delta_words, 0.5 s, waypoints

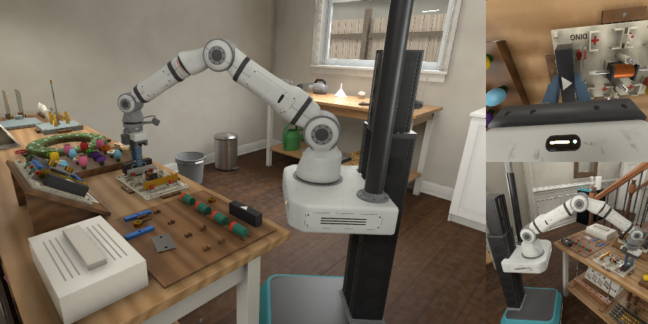R -397 410 1164, 0 100 0, 67 0 -74, 25. Base. Camera 459, 0 33 94, 100 0 0

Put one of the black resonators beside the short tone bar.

R right 1 down 5 away 1 tipnear 2 tipright 3 close 25 B500500500
